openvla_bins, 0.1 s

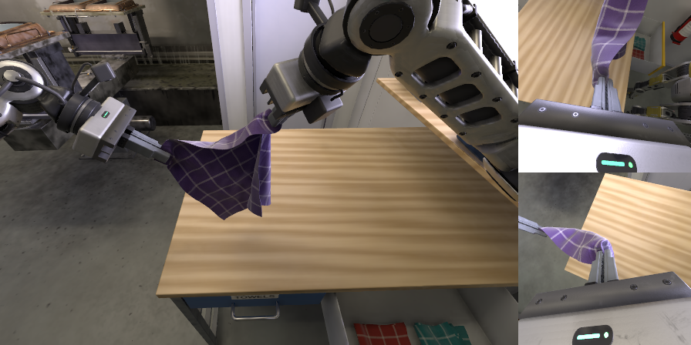R 31 -91 360, -34 21 92, 83 -39 40, 2. L -186 -36 421, 75 42 51, 10 69 -72, 2. Base. Head 0 43. Camera 1361, 0 -73 -68

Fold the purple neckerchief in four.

126 135 126 124 124 120 0 123 131 122 128 122 137 1 128 128 128 128 128
